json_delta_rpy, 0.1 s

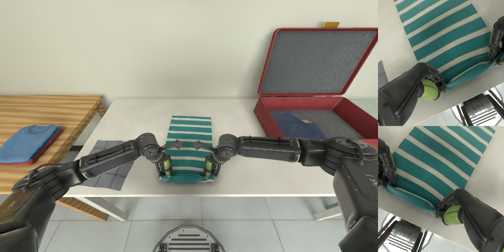R 363 -80 29, -53 20 -82, 84 0 -54, 0, tips 18 41 124, 21 57 127, 4 55 126, -13 48 122, -27 49 109. L 367 91 30, -53 -19 -83, -84 1 54, 0, tips 18 -42 123, 22 -58 126, 4 -56 125, -12 -51 122, -27 -53 109. Base. Head 0 46. Camera 103 0 624, 69 0 -72, 0 -100 0

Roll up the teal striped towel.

{"right": {"position": {"x": -0.7, "y": -0.7, "z": 0.1}, "rotation": {"roll": 0.0, "pitch": -0.6, "yaw": -0.2}, "thumb": {"thumb_x": -1.0, "thumb_y": -10.3, "thumb_z": 2.1}, "index": {"index_x": 1.1, "index_y": 5.7, "index_z": 1.0}, "middle": {"middle_x": 0.0, "middle_y": 4.8, "middle_z": -0.1}, "ring": {"ring_x": 0.0, "ring_y": 6.0, "ring_z": 0.0}, "little": {"little_x": 1.0, "little_y": 4.0, "little_z": 0.0}}, "left": {"position": {"x": -0.5, "y": 0.5, "z": 0.1}, "rotation": {"roll": 0.1, "pitch": -0.7, "yaw": 0.0}, "thumb": {"thumb_x": 0.0, "thumb_y": 1.3, "thumb_z": 1.2}}}
